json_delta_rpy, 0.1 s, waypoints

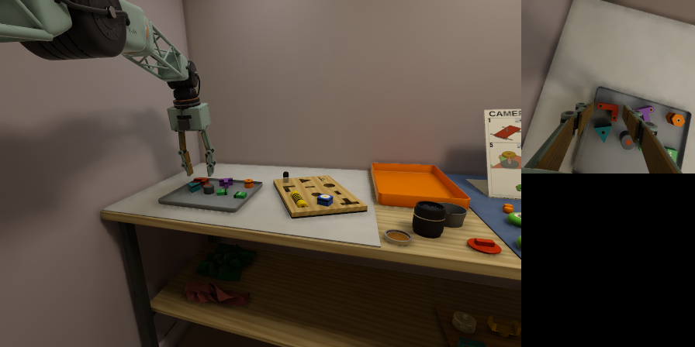R 1155 303 69, 15 2 -99, 12 -99 0, 73. Base. Camera 323 -232 327, 91 31 -29, 32 -95 -4

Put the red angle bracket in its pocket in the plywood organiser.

{"arm": {"position": {"x": 0.4, "y": -0.4, "z": -0.9}, "rotation": {"roll": 0.4, "pitch": 0.0, "yaw": -0.1}}, "base": {"forward": 0.0, "left": 0.3, "turn_left": 0.0}}
